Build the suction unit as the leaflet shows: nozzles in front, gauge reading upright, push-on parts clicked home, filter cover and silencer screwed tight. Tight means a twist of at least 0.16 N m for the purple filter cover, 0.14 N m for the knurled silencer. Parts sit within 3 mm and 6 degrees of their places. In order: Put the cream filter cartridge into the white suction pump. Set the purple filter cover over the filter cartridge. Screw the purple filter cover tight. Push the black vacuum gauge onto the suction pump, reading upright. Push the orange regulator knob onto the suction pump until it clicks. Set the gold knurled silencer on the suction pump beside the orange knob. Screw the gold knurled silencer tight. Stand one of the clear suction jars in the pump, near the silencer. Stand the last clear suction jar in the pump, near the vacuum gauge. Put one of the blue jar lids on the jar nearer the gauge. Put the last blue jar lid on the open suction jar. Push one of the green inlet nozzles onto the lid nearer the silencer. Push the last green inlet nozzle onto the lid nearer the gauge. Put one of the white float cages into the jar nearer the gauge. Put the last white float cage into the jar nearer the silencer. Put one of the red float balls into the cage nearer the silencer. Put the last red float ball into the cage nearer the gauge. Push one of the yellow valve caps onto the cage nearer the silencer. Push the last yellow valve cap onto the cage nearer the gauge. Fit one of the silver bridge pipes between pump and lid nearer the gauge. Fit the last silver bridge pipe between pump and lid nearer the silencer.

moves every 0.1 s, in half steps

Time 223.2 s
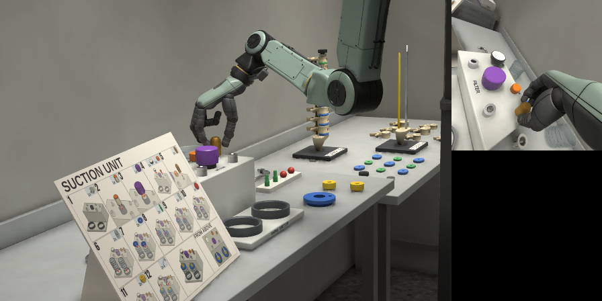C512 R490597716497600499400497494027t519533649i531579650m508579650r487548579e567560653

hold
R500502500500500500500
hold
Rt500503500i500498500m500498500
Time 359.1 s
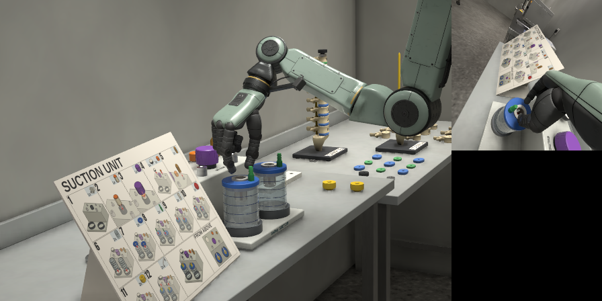C512 R504598657500600500421500439014t519532648i521580650m508551587r487548580e595568637

R500488500m499501502
hold
Rm500501501
hold
Rt500499501i500502501m500501501
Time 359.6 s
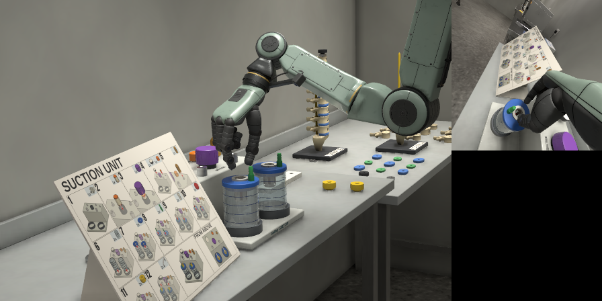C512 R504596657500600500421500439015t519532648i521581650m508552589r487548580e594568637

Rt500492502i500511502m499501509
Rt500477503i501522503m498508532
Rt500464500i505534500m498539553
Rt501465497i509531497m499566547
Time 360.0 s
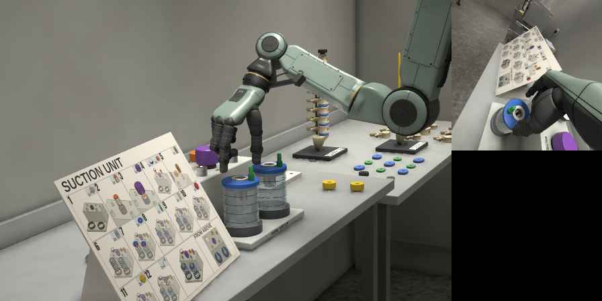C512 R504596657500600500421500439055t519510651i522605653m506562625r487548580e594568637

Rt501477496i508521496m501555526
Ri505509498m503533504
Rm502515499
Rm501509499
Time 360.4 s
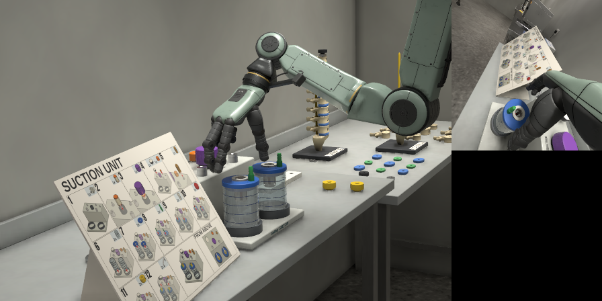C512 R504596657500600500421500439115t520487647i530625649m508623649r487548580e594568637

hold
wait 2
R501498502t500503501m500499500
R504482507500502500500t500509502i500496501m500495501
R511468519500504500500t500512501i500493500m500492500
